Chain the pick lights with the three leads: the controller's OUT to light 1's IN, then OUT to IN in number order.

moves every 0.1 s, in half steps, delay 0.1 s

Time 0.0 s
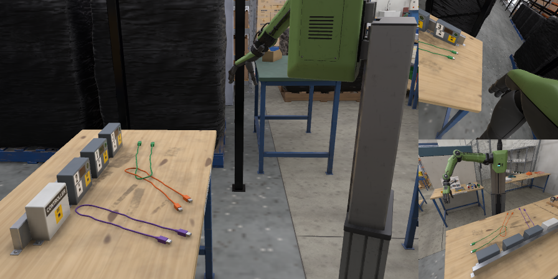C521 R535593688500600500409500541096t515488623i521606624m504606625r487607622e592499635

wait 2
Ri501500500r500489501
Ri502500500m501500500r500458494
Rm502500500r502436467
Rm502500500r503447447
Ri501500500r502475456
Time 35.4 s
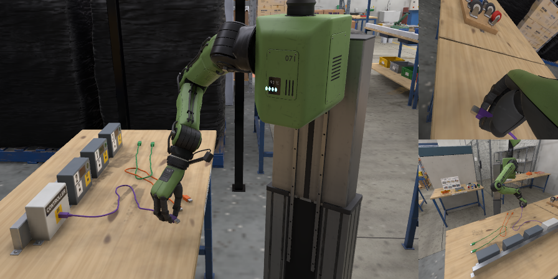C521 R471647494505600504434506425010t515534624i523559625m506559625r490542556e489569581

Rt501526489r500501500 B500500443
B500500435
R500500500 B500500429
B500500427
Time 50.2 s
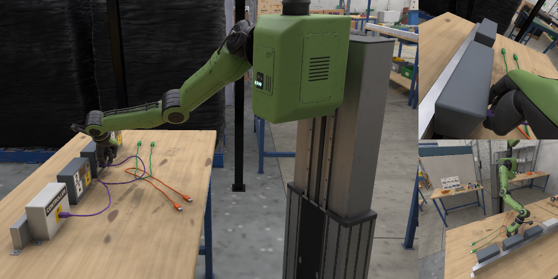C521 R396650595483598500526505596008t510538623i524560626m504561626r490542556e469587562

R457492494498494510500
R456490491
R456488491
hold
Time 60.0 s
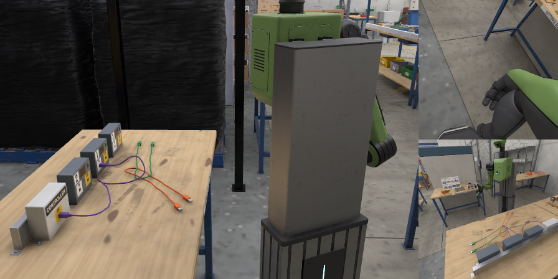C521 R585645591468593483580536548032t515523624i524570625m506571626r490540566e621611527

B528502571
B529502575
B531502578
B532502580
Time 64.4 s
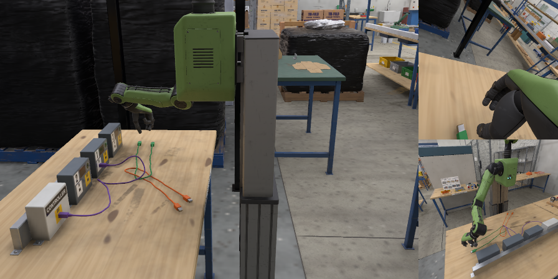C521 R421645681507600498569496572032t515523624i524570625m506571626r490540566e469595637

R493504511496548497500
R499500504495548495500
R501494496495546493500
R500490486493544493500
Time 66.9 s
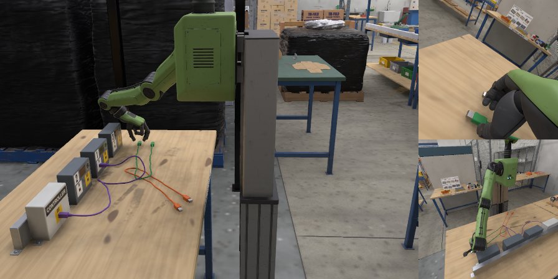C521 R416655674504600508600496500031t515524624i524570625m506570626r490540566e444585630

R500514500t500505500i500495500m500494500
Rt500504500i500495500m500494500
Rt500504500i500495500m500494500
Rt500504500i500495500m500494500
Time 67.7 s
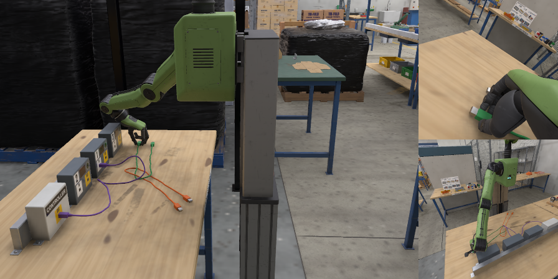C521 R416658674503600509600497501014t515530624i524558626m507560626r490540566e444585629

Rt504531488i497489494m499485493
Ri498487495r500500497
Rt503527489r500500497
hold
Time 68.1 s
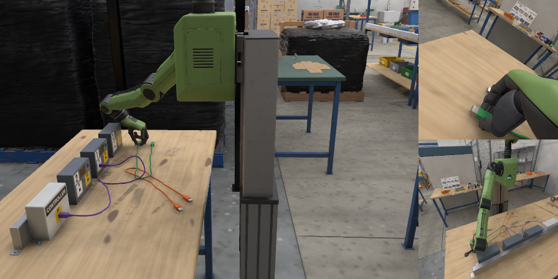C521 R416658674503600509600497501010t515533624i524559625m506559626r490540562e444585629

R500496500r500500497
R500480500497500496500
R498466502r500501497
R497470504502490500500
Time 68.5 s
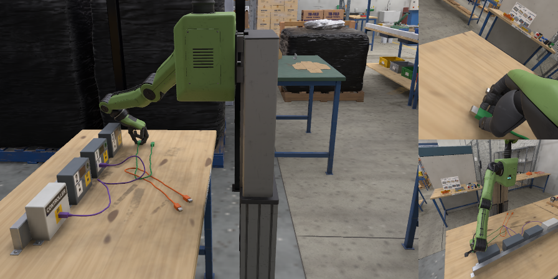C521 R416657674504600508600496501010t515533624i524558625m506559626r490540559e444585629

R497482504507478505500
R499490504509470511500r500501498
R500490502512470513500
R504490497512468513500
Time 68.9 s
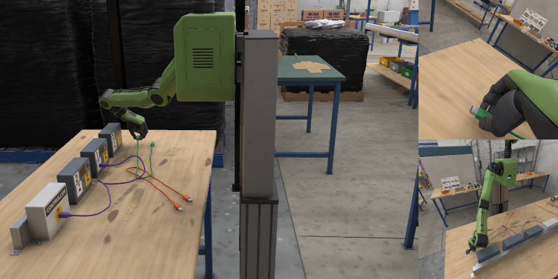C521 R415652675499599512599499514010t515533624i524558625m506558626r490541557e453591630

R503488496514466514500
R506486497516462518500
R508484499519460520500
R517474492516462516500
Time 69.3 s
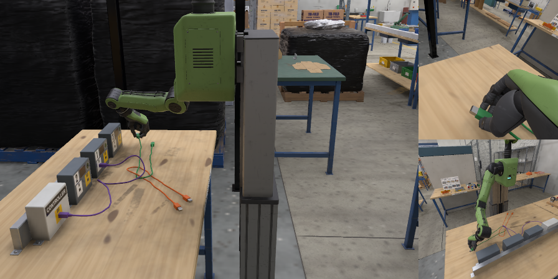C521 R415649675481596521590508543010t515533624i524558625m506558626r490542556e474600632

R530464480515466508500
R550470463510466497500
R566480451504464487500
R577490444502464482500
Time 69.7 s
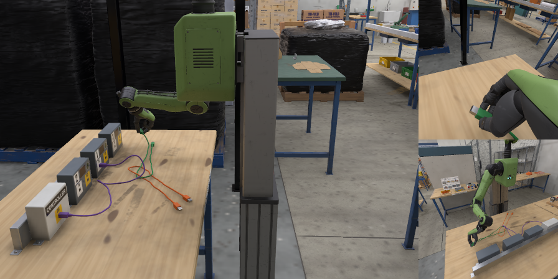C521 R424643669472593523575505566010t515533624i524558625m506558626r490542556e494600636

R581496443499464480500
R583498441497464480500
R581498441496466482500
R577496444494470485500
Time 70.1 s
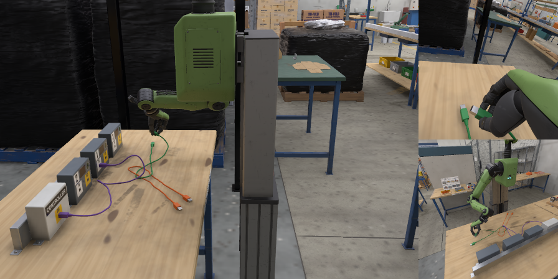C521 R442642657480597516554497584010t515533624i524558625m506558626r490542556e513596638

R568496451494474485500
R540498469
R513500488497496496500
hold
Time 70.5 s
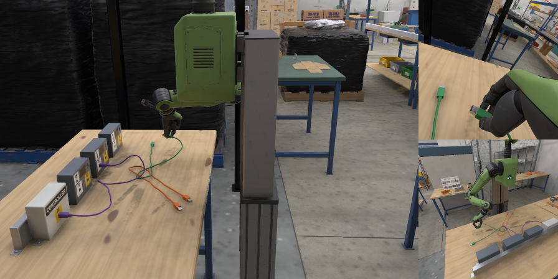C521 R454641648486598511541496591010t515533624i524558625m506558626r490542556e521592639

hold
B500500501
B500500508
B500500522
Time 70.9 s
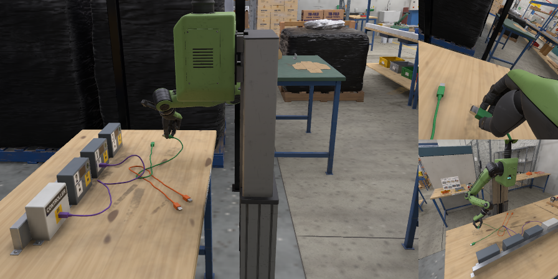C521 R453641648486598511540496591010t515533624i524558625m506558626r490542556e521592639

B500500539
R496500498 B500500553
R496500498 B500500563
B500500569
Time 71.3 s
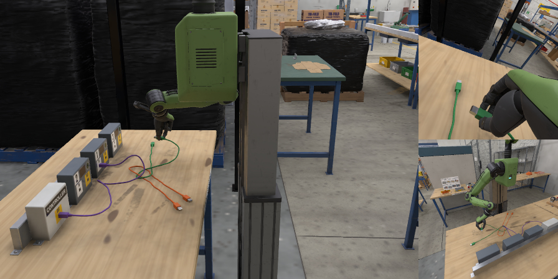C521 R440641640485599509529496596010t515533624i524558625m506558626r490542556e506592639

B500500571
B500500570
B500500564
B500500554
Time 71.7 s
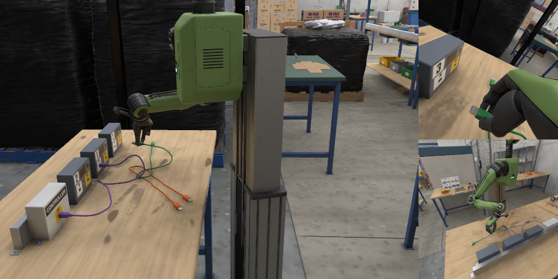C521 R421641624484599505508496600010t515533624i524558625m506558626r490542556e485592637

B500500541
B500500527
hold
R502500501i497486494m499485492r500501500
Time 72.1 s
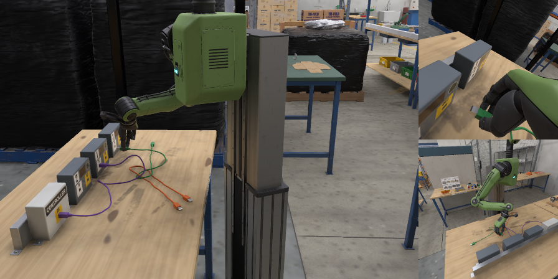C521 R412641614483599504497496600010t515533624i524558625m506558626r490542556e477592634

hold
hold
hold
hold
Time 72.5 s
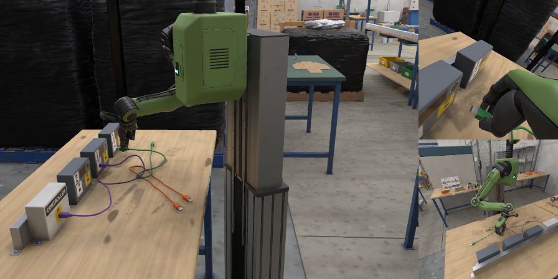C521 R412641614483599504497496600010t515533624i524558625m507558625r490543556e477592634

R515520499497512497500
R528538499496520494500
R522530497497516497500
R507510498498506499500
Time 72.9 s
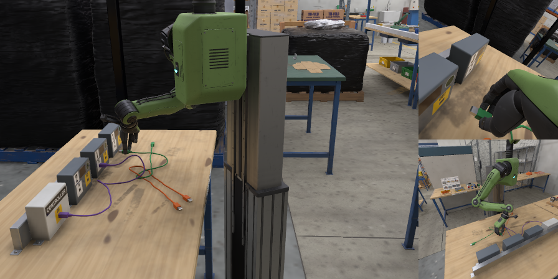C521 R416646614486599503506498600010t515533624i524558625m507558625r490543556e480595631

hold
hold
R473510500499502496500
R449518500500504494500
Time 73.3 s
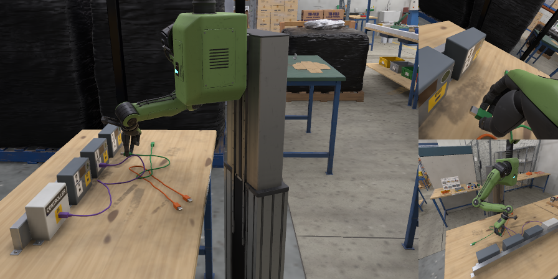C521 R416646614486599503507498600010t515533624i524558625m507558625r490543556e480595631

R444518498500504494500
R452510499499502496500
R472502501
hold
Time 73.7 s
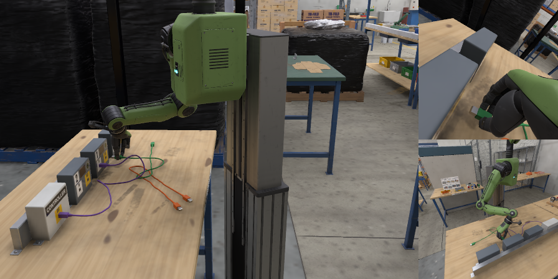C521 R405650614490600503510498600010t515533624i524558625m507558625r490543556e471601625

hold
hold
hold
hold
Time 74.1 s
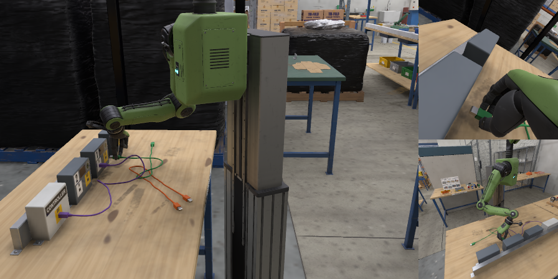C521 R404650614490599503510498600010t515533624i524558625m507558625r490543556e470601625

Rt504527489
hold
hold
hold
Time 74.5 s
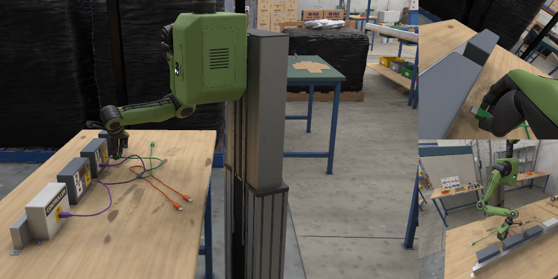C521 R404650614490599503510498600010t516533624i524558625m507558625r490543556e470601625

hold
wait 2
R491500501501498498500
R483502501501496498500
R481500500
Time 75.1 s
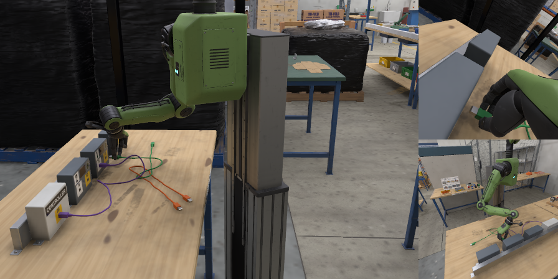C521 R403650614491600503509498600010t516533624i524558625m507558625r490543556e470601624

R485500501
R487500500
R489500501500500500500
R492500499
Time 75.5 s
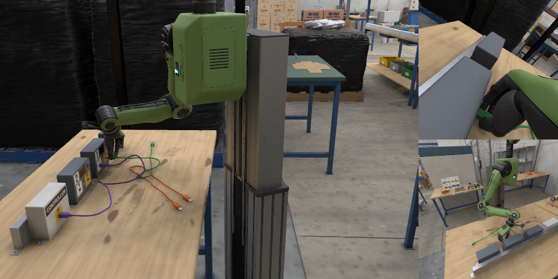C521 R400650614491600503508498600010t516533624i524558625m507558625r490543556e467601623

R492498499
R492498499
hold
hold
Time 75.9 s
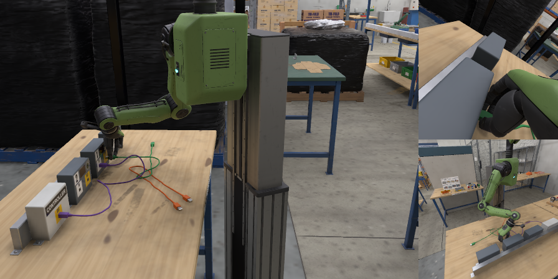C521 R399650615492600503508498600010t515533624i524557625m507558625r490543556e466601623

hold
R492498498t506528489i497487495
R488498498
R486498498
R484498497
